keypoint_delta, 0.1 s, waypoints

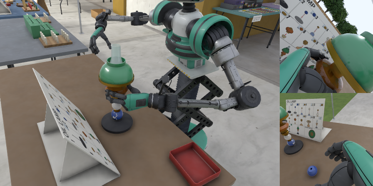R -185 414 1078, 50 72 -49, -70 0 -71, 72, tips 15 3 124, 21 90 125, 4 90 125, -12 91 122, -27 92 108. L -69 434 685, -72 1 70, 70 0 72, 85, tips 17 5 125, 25 -95 126, 6 -95 126, -10 -41 59, -21 -40 53. Base. Camera 618, 3 55 84, 100 -5 0

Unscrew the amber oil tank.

R501500500502501503495500496t500500500i500500500m500499500r500500500l500500500 L517500519444499461494498459t495488502i499509501m501507500r500499498l500499498 B500500500
